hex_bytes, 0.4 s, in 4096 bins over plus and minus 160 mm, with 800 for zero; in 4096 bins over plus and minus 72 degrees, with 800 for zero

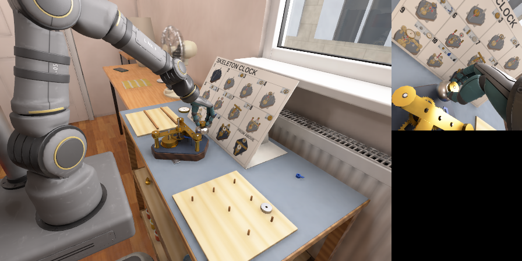R 25 337 644, -2 100 0, 93 2 37, 18, tips 12 24 104, 20 55 105, 5 55 105. Base. Camera 428, 0 50 87, 100 -1 0

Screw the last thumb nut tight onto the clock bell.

80180A7F67F4804CD4F59800800800800800800800800800800800800
